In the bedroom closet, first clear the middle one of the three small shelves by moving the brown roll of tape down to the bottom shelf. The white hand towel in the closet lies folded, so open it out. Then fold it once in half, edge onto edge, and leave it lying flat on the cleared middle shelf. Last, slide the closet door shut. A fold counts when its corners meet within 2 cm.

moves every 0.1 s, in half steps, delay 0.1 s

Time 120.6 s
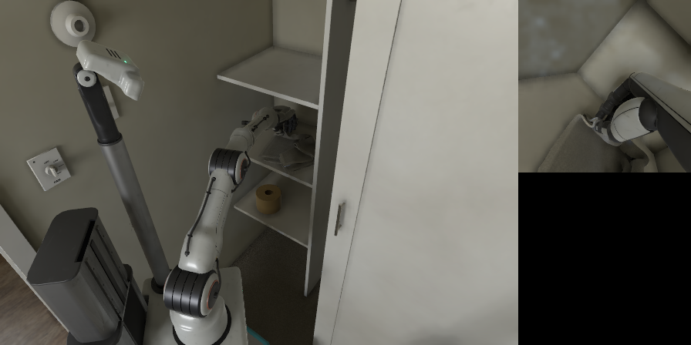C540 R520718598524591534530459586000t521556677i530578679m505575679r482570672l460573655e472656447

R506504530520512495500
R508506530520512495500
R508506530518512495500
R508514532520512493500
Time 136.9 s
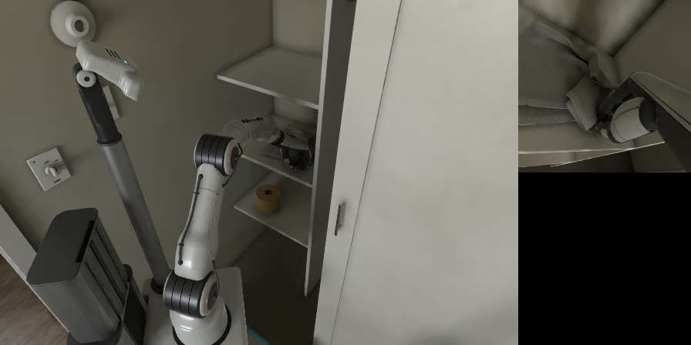C540 R531728541511599500587490548000t521555677i530580679m506574678r482577673l461579655e469631428

Rt500506500i500491499r500495500l500495500
Rt500507499i499497499
Rt501509497i499493497m500497499
Rt502517494i499489496m501495498
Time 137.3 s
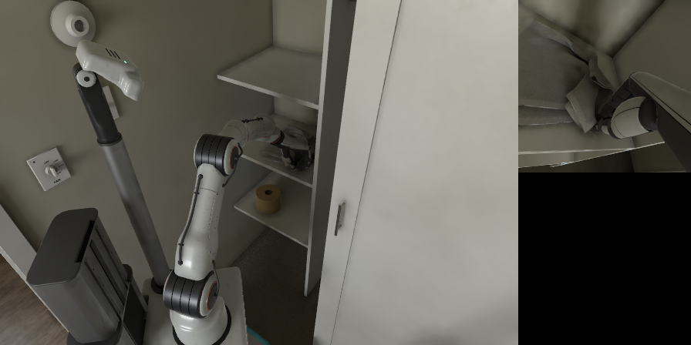C540 R531727541511599501587490548000t521557678i531575680m505570678r482571673l460574655e469631428

Rt503523491i499488495m501494497
Rt503523492i499490496
hold
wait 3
R505506490492490494500
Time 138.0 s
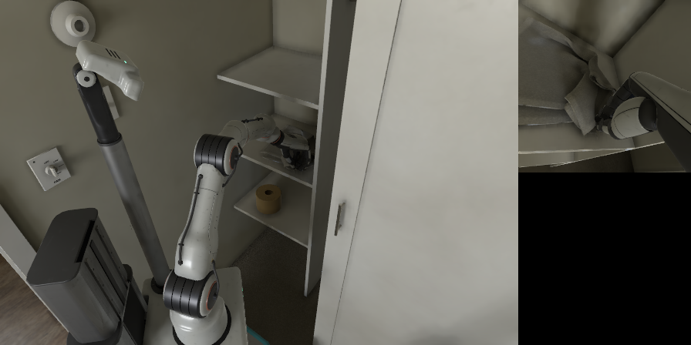C540 R531728541511599500587490548000t519559677i530570678m506569677r482570673l461573655e469631428

R511506485487482485500
R515506483483478483500m500496498
R517506481483478481500
R519506481485478479500
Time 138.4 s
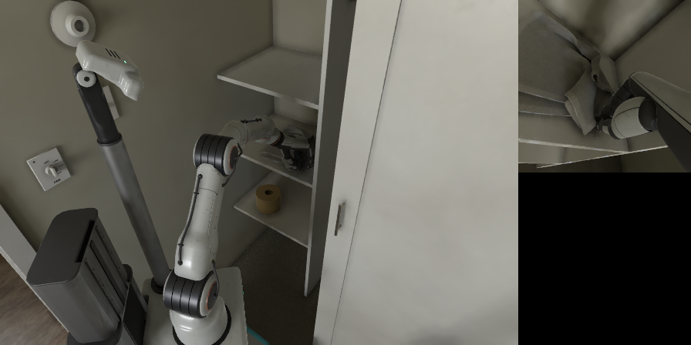C540 R534728539520598494580487558000t519559677i530570678m506568677r482570673l461573655e469630428

R517504481485478479500
R517506481485480477500
R519506481487480475500
R517506483487482475500
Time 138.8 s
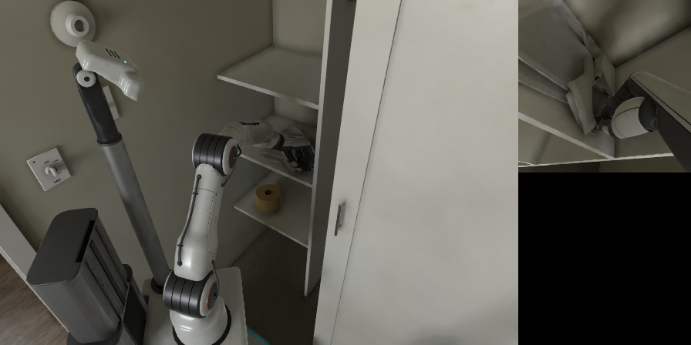C540 R538727535536592488568483571000t519559677i530570678m505569677r482570673l461573655e468629426

R515506485489486479500
R509506490495490488500
R504506494498496494500
hold
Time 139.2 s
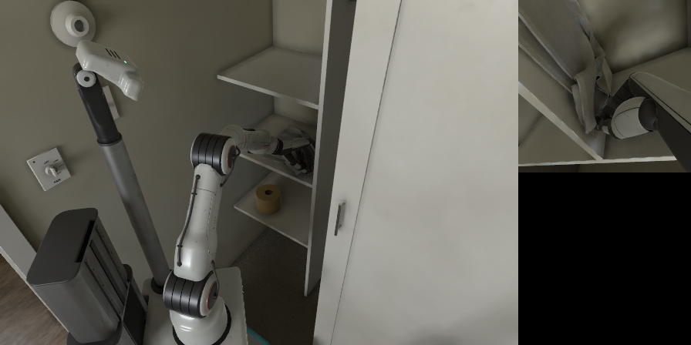C540 R542727533551585486557479580000t519559677i530570678m505569677r482570673l461573655e468628426

hold
R498482498500500502500t504522492i499495498
R498460504502500504500t503512495i499502500m500503499r500506500l499506501
R499452516511500511500t502494499i500512501m499518503r500514501l499512501
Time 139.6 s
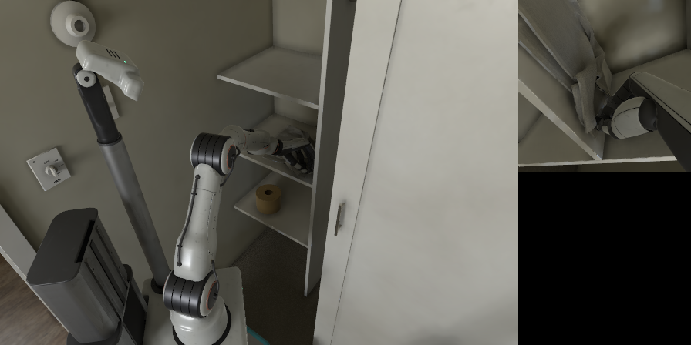C540 R542726533551585486556479580000t519559677i530570678m505569677r482570673l461573655e467628425

R499464526519502519500t502483500i500519501m499521501r500519501l499520500
R500472530523502523500t502479501i500518500m500517501r500512499l500513500
R500476532525502523500t500486500i500516500m501510499r500510499l501508499
R500478528525502521500t500494500i500506499r500506499l501506499
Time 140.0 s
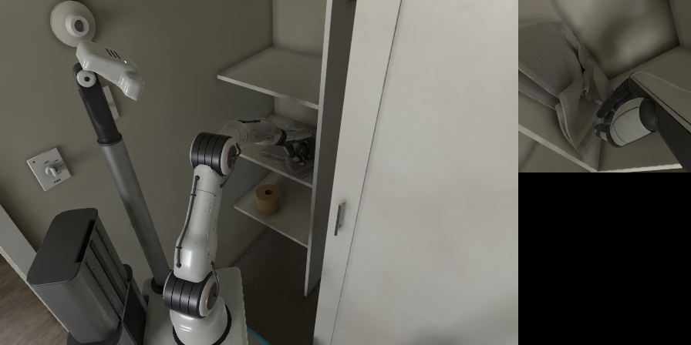C540 R541718539540592496560477577021t521545677i530587679m505589678r482588673l459591656e469626422

R501482526523500519500
R499490514513500511500
R500498502
hold
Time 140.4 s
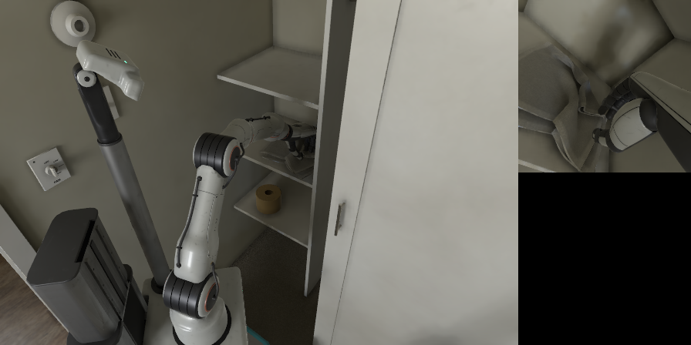C540 R541714545527596510564474573033t521539677i530593678m506593678r482594672l460597655e471625421

hold
R500508508508502492500
R497516518515504485500
R495524524519504483500
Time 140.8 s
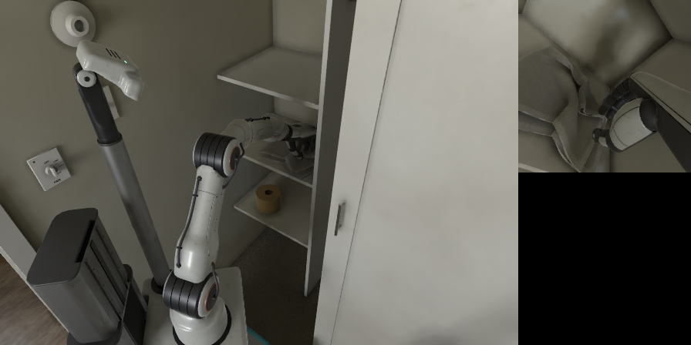C540 R541715546529595512564471571033t521539677i530593678m506593678r482594672l460597655e470626421

R497524526519504483500
R499528526517502485500
R503530524511500491500
R507528520
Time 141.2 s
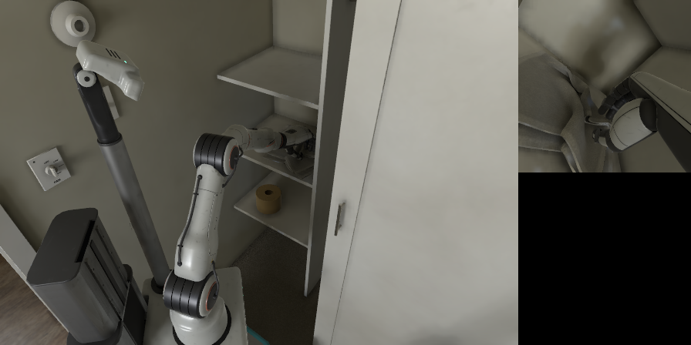C540 R541719553541588523561455565033t521539677i530593678m506593678r482594672l460597655e469629426

R513516519
R513506517
R508502508
hold
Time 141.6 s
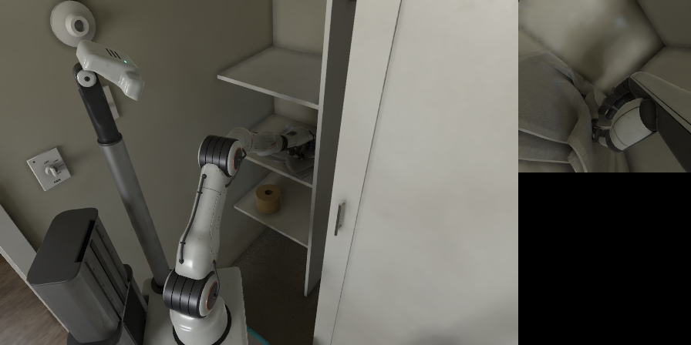C540 R544723558542588524561453565033t521539677i530593678m506593678r482594672l460597655e471634431

hold
R502500500496500508500
R504504504487500515500
R504504508485498517500
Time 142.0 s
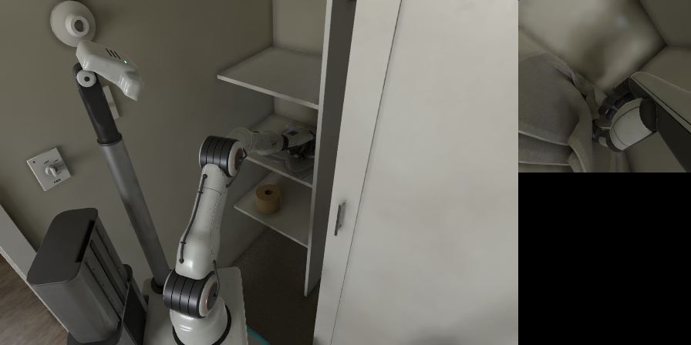C540 R544724558540589523562456565033t521539677i530593678m506593678r482594672l460597655e472634431

R500504508487498519500
R498500506489498515500
R498500502494498508500
hold
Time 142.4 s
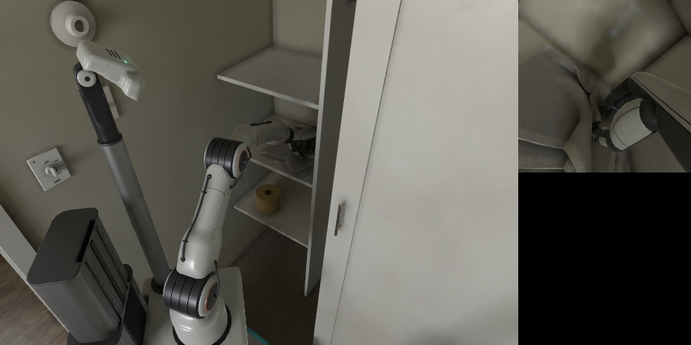C540 R544724560528595513566471570033t521539677i530593678m506593678r482594672l460597655e474637433

hold
hold
Rt500506500i500496500m500495500r500496500l501495500
Rt500507500
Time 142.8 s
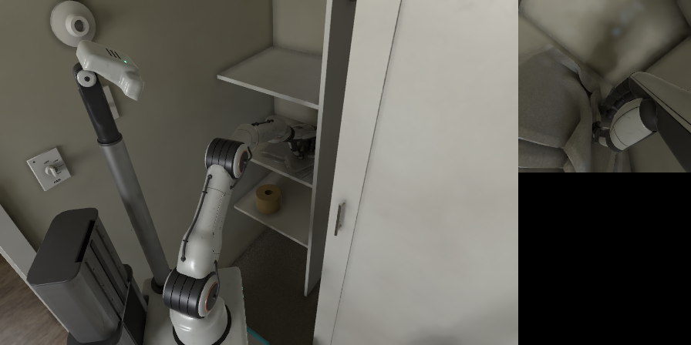C540 R544725560527596513566472570033t521539677i530593678m506593678r482594672l460597655e474638433

Ri500496500m500495500r500496500l500495500
Rt500505500i500495500m500495500r500495500l500496500
Rt500505500m500495500l500496500
Rt500505500i500495500m500495500r500495500l500496500
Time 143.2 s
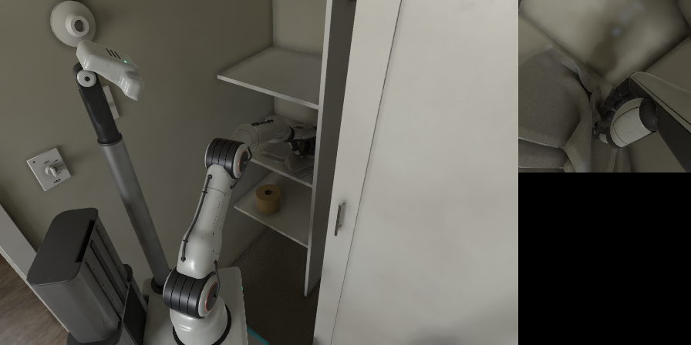C540 R544725560527596513566472570020t521546677i530588678m506587678r482589672l461591655e474638433

Rt500505500i500495500m500495500r500495500l500496500
Rt500505500i500495500m500495500r500495500l500496500
Rt500505500i500495500m500495500r500495500l500496500
Rt500506500i500494500m500495500r500495500l500496500
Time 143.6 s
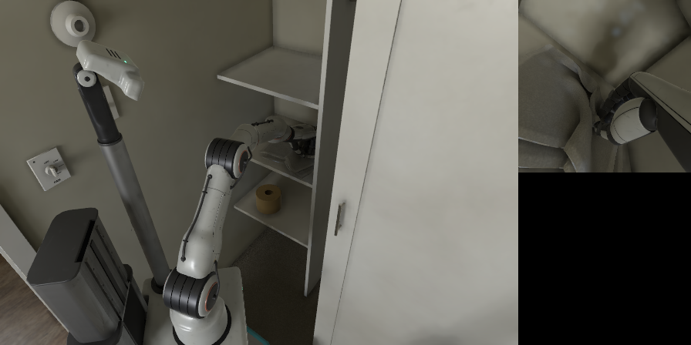C540 R544725560527596513566472570008t521552677i530582678m506581678r482582673l461586655e474638433

Rt500506500i500493500m500495500r500495500l500496500
Rt500506500i500494500m500494500r500495500l500495500
Rt500507499i500492499m500494500r500495500l500495500
Rt500505498m500499499r500494500l500495500
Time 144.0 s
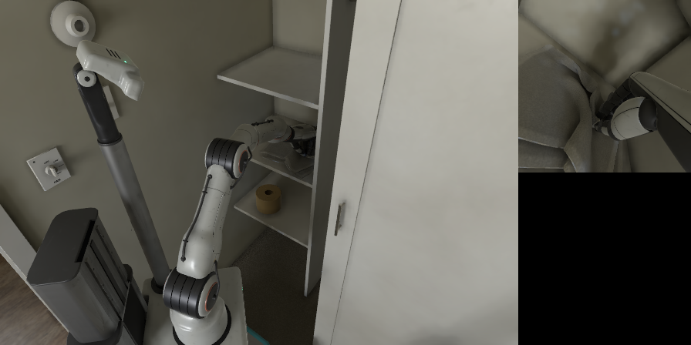C540 R544725560527596513566472570000t521556678i530577679m506575678r482576673l461580655e474638433

Rt501514496i499490497m500498499l500494500
Rt502521493i498487495m500496498
Rt503525492i498485495m500495498
hold
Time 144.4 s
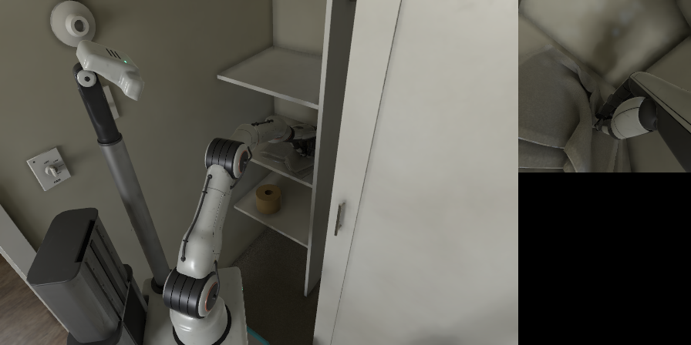C540 R544724560527596513566472570000t520559677i531576680m506571678r482570673l460573655e474638433

Rm501496498
hold
hold
R502488498
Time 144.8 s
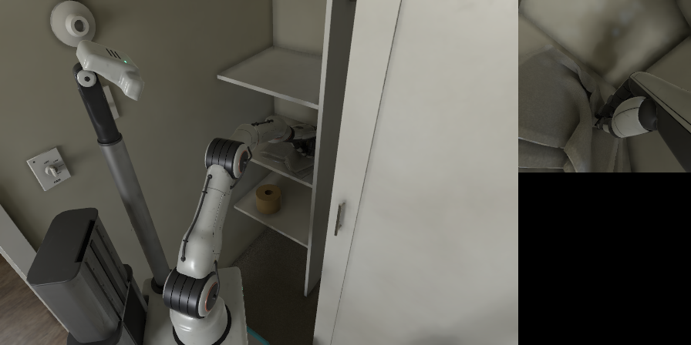C540 R544725560527596513566472570000t519561677i531575679m506571678r482570673l460572655e474638433

R506476498500500498500
R516470503501498490500
R524476507499498482500t504521492
R525482511499498478500
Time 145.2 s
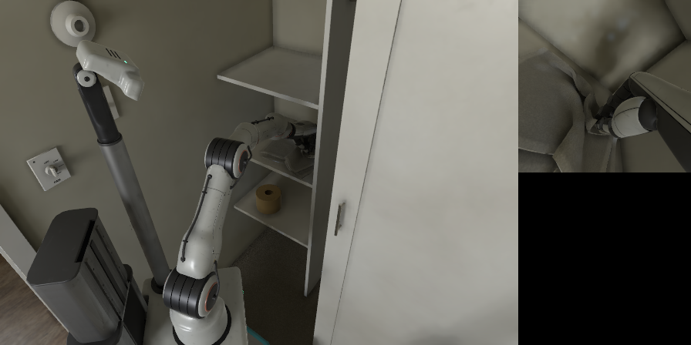C540 R547719560531594513564469571000t519561677i531575679m506571678r482570673l460572655e474637433

R523484511499498480500
R514490505501498488500
hold
hold
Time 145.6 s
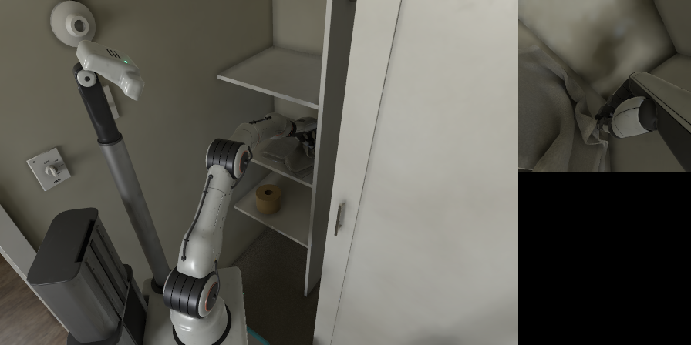C540 R552716563541590513559463572000t519561677i531575679m506571678r482570673l460572655e475639435

hold
R518502509499500490500
R537506520495500480500
R545510524493500476500
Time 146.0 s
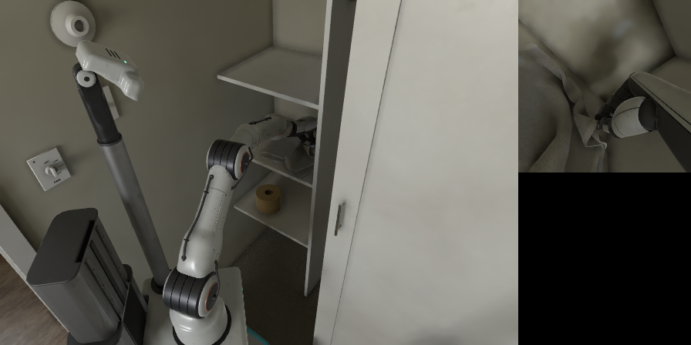C540 R555716564546588512557461572000t519561677i531575679m506571678r482570673l460572655e475640435

R549508525495500474500
R549510525495498476500
R547514527495498476500
R543518526497500478500
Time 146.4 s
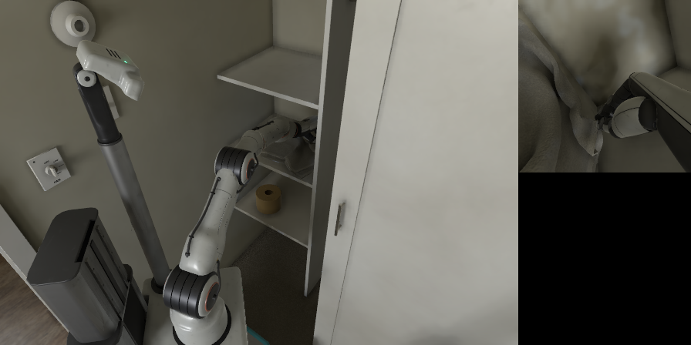C540 R566718570561579508549455575000t519561677i531575679m506571678r482570673l460572655e478651442

R537520524499500482500
R535522524497498484500
R535524524497498486500
R531524522499500486500
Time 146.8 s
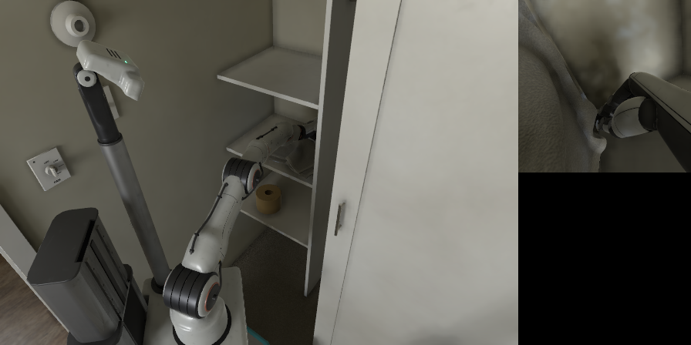C540 R575722575570571505543452576000t519561677i531575679m506571678r482570673l460572655e481666448

R527520519499500488500
R513512511500498492500
R504504502
hold
